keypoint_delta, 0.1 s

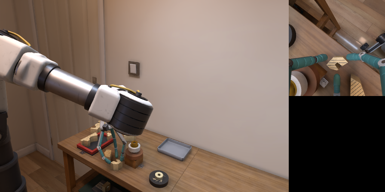R -108 537 704, 21 96 -20, -86 28 42, 49, tips 0 -30 200, 27 15 200, -27 16 200. Base. Camera 1394, 1 31 95, 100 -4 0

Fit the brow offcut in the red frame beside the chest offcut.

R501521500497502502505499498t500502500i497499500m503498500 B500500500
